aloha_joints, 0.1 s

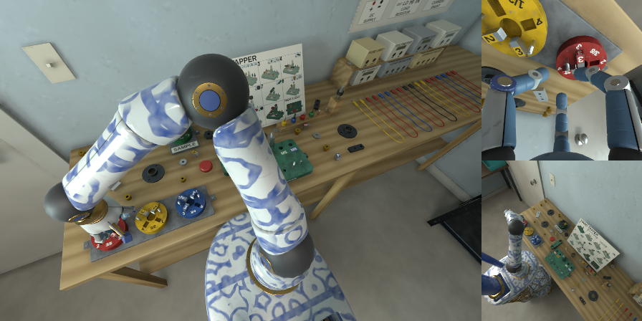R joints -12 31 60 115 -55 45 11, 326 393 97, 27 17 -95, -7 98 16, 41, tips 0 -28 147, 24 14 147, -25 14 147. Torso joints 522. Base. Head -22 55. Camera 7 124 676, 53 -21 -82, -37 -93 0
[-0.213, 0.537, 1.047, 2.001, -0.962, 0.792, 0.188, 0.29, 0.000, -0.028, 0.147, 0.024, 0.014, 0.147, -0.025, 0.014, 0.147, 0.522, 0.000, 0.000, 0.000, -0.382, 0.960]

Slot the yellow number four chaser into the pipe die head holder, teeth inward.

[-0.235, 0.500, 0.945, 1.974, -0.886, 0.867, 0.457, 0.29, 0.000, -0.028, 0.147, 0.024, 0.014, 0.147, -0.025, 0.014, 0.147, 0.522, 0.000, 0.000, 0.000, -0.382, 0.959]
